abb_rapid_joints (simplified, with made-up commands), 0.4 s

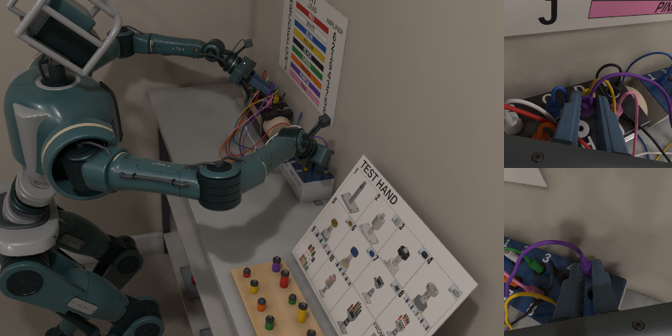R joints 99 45 -105 85 -98 31 19, 670 -184 119, 70 39 -61, 48 -88 0, 10. L joints 87 51 -86 85 -87 31 -6, 666 195 145, 69 -53 -49, -61 -80 0, 16. Torso joints 255. Base. Camera -38 -1301 951, 34 76 -56, 93 -38 5
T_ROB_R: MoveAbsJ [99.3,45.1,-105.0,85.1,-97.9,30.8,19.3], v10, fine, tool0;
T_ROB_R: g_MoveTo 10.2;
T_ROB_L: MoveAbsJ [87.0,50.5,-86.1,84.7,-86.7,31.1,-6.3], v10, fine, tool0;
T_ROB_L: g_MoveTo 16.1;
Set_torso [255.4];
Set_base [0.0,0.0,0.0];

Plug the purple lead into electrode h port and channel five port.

T_ROB_R: MoveAbsJ [97.6,44.9,-105.5,84.9,-99.8,29.2,20.5], v40, fine, tool0;
T_ROB_R: g_MoveTo 0.2;
T_ROB_L: MoveAbsJ [85.2,50.5,-86.4,84.6,-87.3,29.3,-6.8], v40, fine, tool0;
T_ROB_L: g_MoveTo 0.0;
